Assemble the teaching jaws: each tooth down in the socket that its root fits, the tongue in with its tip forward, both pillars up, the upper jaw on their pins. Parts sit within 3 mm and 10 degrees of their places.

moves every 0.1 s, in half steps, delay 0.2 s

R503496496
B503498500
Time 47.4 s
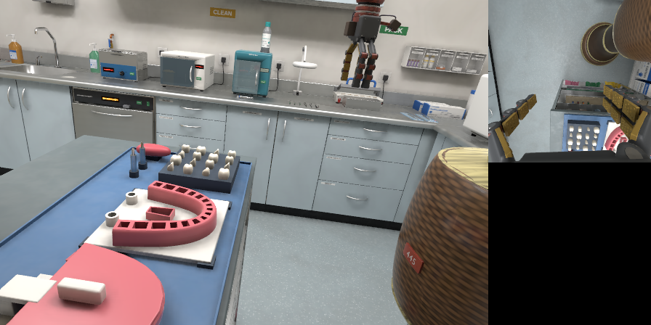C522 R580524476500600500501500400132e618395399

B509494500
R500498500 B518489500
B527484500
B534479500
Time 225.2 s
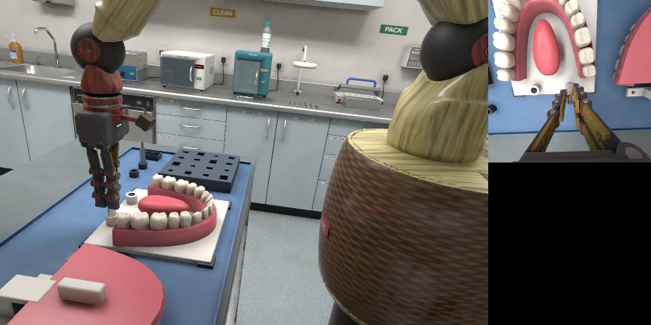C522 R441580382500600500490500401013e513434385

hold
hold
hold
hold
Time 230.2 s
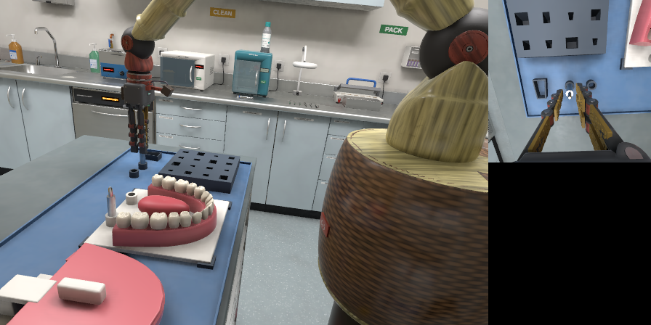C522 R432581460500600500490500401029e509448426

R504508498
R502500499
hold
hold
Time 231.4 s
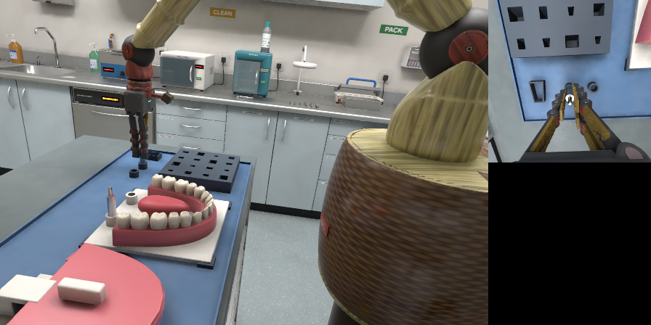C522 R432584460500600500490500401013e508449427

hold
R504470498
R504444494
R507424472
R516428444
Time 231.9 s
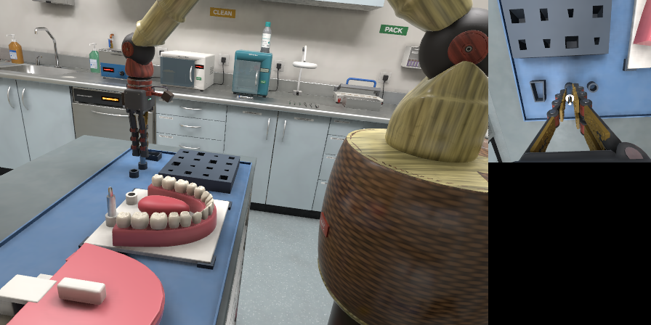C522 R432579459499600500490500401013e510446426

R519450414500500500500
R522476397
R524496387
R523496390
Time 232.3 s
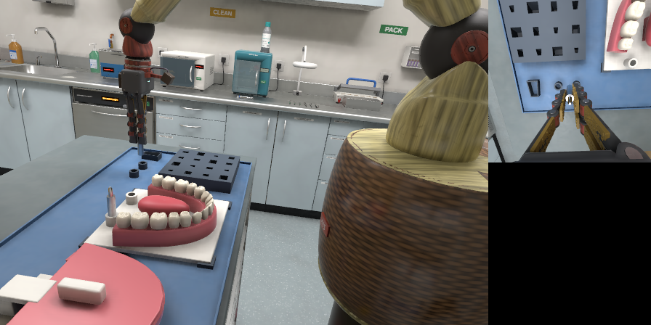C522 R436569444499600501490501401013e514435417

R525498389
R525496389
R525498389
R524502396
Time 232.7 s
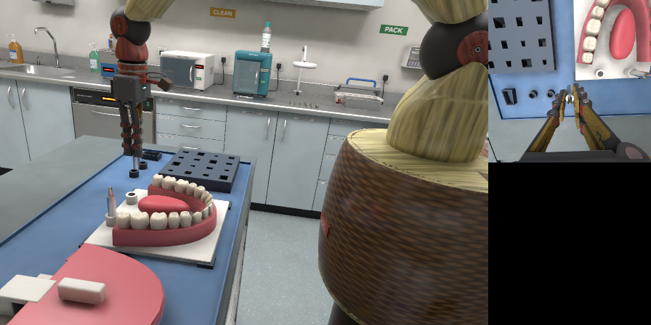C522 R440569421499600501490501401013e517429405

R518516421
R515528451
R506524480
hold
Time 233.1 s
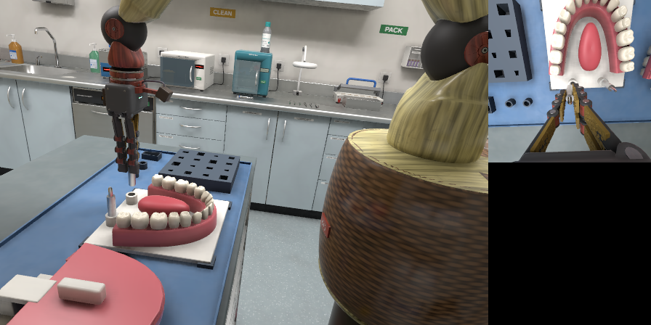C522 R443573404500600501490501401013e517429397

hold
hold
hold
hold
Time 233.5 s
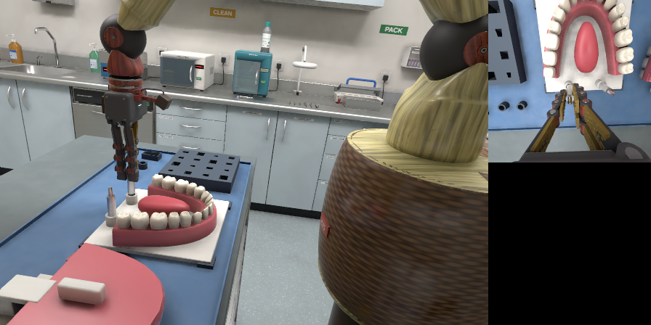C522 R443574404499600500490500401013e517429397

R501498502
R502498504
hold
hold
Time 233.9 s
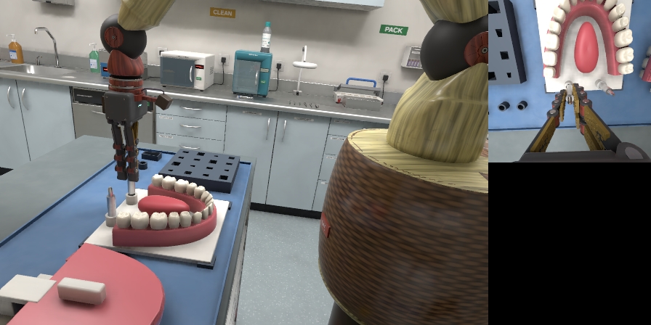C522 R443574404500600500490500401013e516430397

hold
R501498502
R499500503
R501502502
R501502502
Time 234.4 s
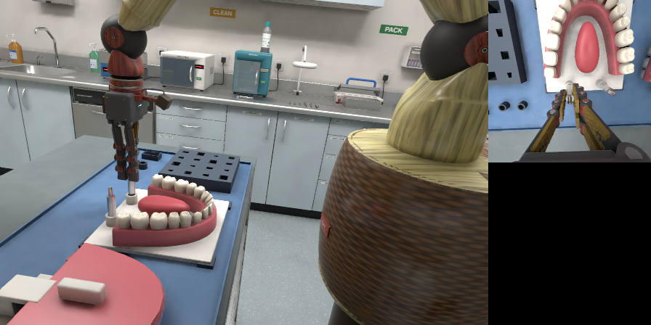C522 R443574404500600500490500401013e516430397

R503504501
R503504501
hold
hold
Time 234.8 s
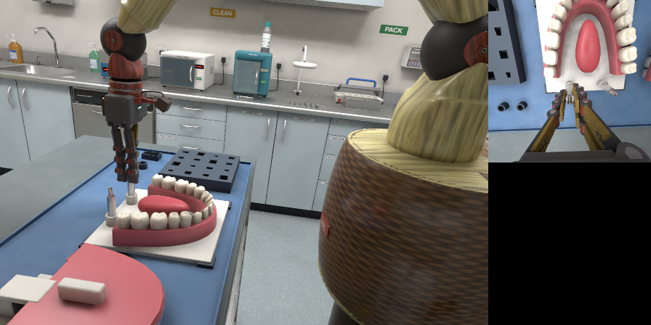C522 R443576404500600500490500401013e516431397

hold
R503506501
R502516499
R503520501
R503516501500500500515
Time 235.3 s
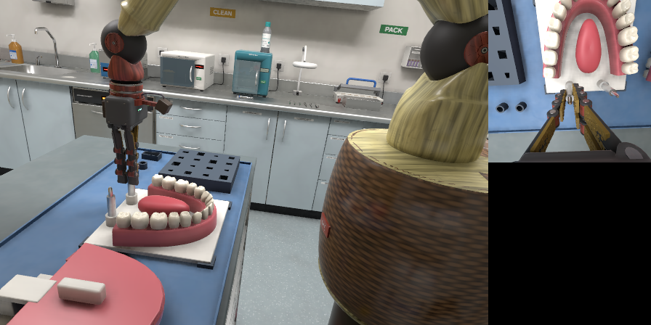C522 R443578404500600500490500401013e515432397

R503510501
R503504501
hold
hold
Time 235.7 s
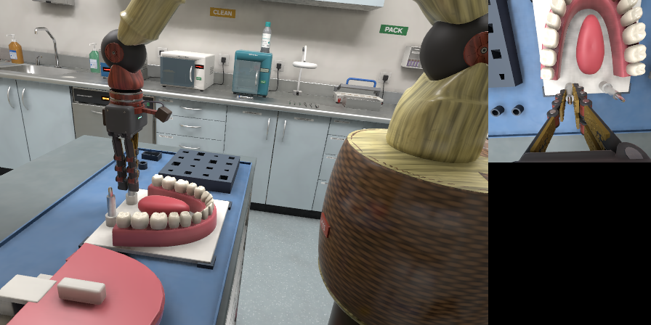C522 R443581404500600500490500401013e513434397

hold
hold
hold
hold
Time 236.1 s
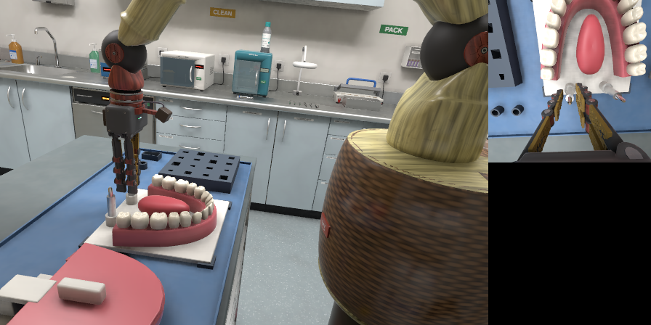C522 R443581404500600500490500401029e513434397

R502476499
R504450498
R503420492
R507414481
R507432448
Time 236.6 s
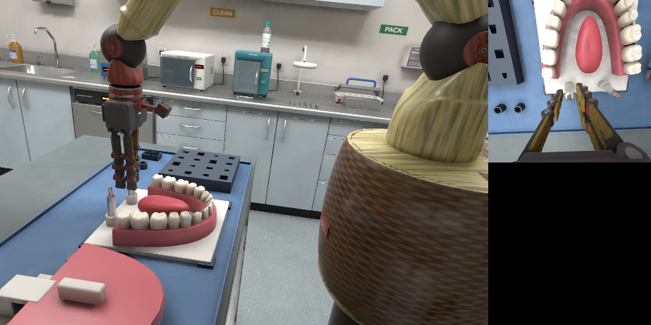C522 R443575404499600500490500401029e517429397

R513464414
R516488393
R515496391
R516498393
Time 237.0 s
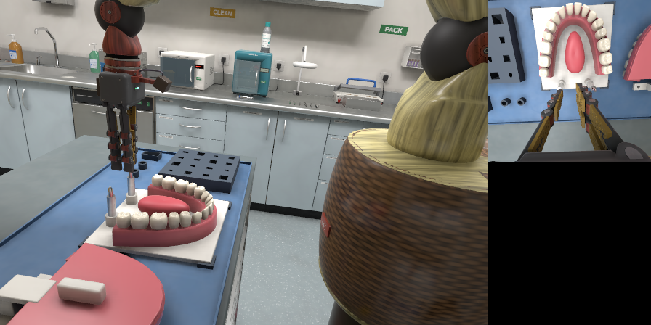C522 R445564392499600500490500401029e522423389

R517496395
R517496395
R517496395
R517498395
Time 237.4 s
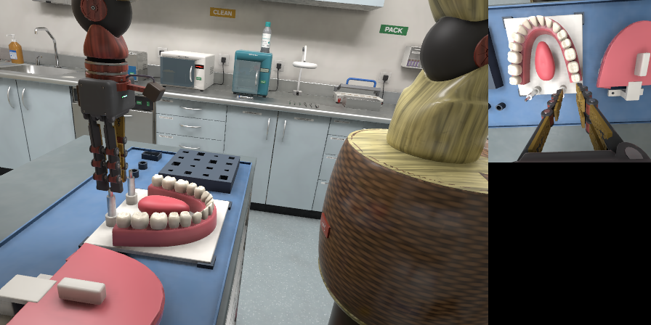C522 R447564369499600501490501401029e523422378

R515496396
R515498396
R515498396
R517510399
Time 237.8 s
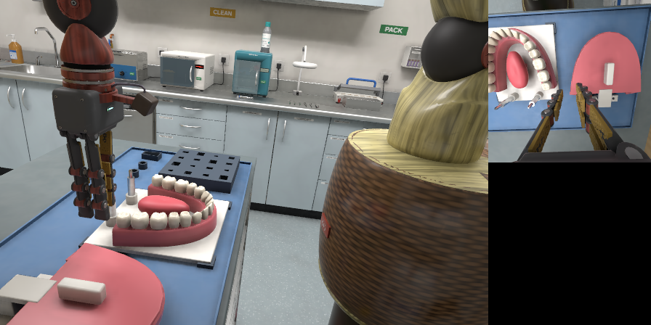C522 R450564347500600501490501401029e525423367

R515522409
R511538439
R506544471
R505532496
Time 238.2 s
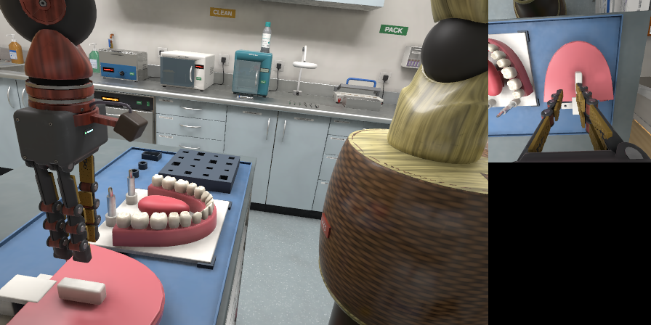C522 R453566329500600501490501401029e524426358

hold
hold
hold
hold
